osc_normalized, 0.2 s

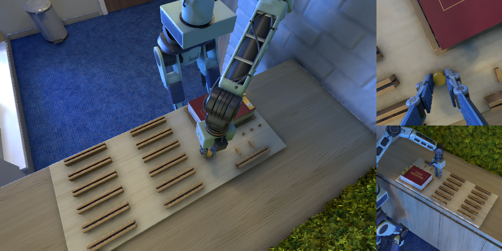R 536 -240 43, 0 0 -100, 18 98 0, 24. Base. Camera 716 -445 687, -41 26 -87, 49 87 3

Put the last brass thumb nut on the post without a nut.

[0.000, 0.000, 0.006, 0.000, 0.000, 0.000, 1.00, 0.000, 0.000, 0.000]
